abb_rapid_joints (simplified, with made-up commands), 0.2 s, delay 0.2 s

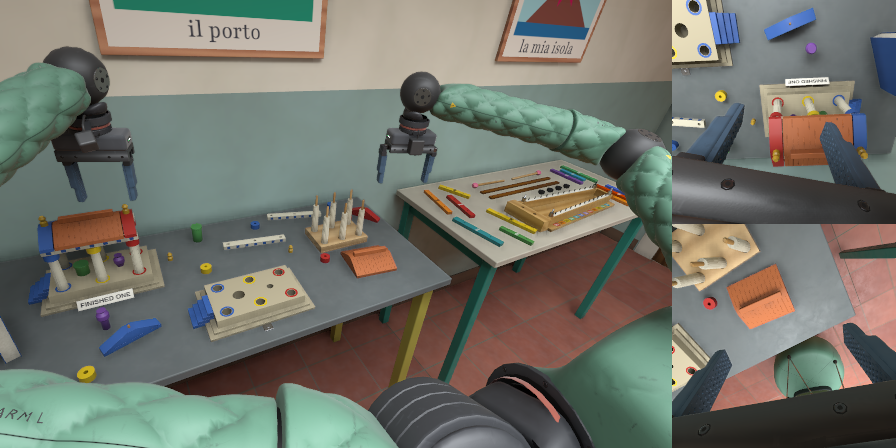R joints 102 26 -85 99 -78 98 -106, 739 24 267, 0 0 -100, 0 -100 0, 110. L joints 143 81 -127 100 100 -104 19, 636 665 288, 0 0 -100, -2 100 0, 76. Torso joints 470. Camera -58 411 651, 82 -23 -53, -21 -97 9
T_ROB_R: MoveAbsJ [101.9,25.9,-85.0,98.8,-78.1,98.1,-105.7], v10, fine, tool0;
T_ROB_R: g_MoveTo 110.0;
T_ROB_L: MoveAbsJ [143.3,80.9,-126.9,99.9,99.9,-104.2,18.5], v10, fine, tool0;
T_ROB_L: g_MoveTo 75.5;
Set_torso [469.5];

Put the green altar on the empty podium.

T_ROB_L: MoveAbsJ [136.9,73.4,-129.3,95.7,102.2,-94.6,21.6], v300, fine, tool0;
T_ROB_L: g_MoveTo 48.5;
